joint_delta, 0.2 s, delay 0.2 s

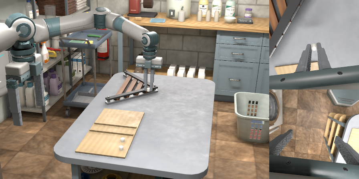R joints 120 70 -92 110 -71 110 -137, 477 -439 324, 0 0 -100, 0 100 0, 128. L joints 100 47 -110 81 99 -79 -57, 682 385 95, 0 0 -100, 100 2 0, 17. Torso joints 736. Base. Camera 1019 -1348 815, -21 90 -38, 97 23 1

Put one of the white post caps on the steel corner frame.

R500499500499500501500500 L497557495395508486340483 B500500500
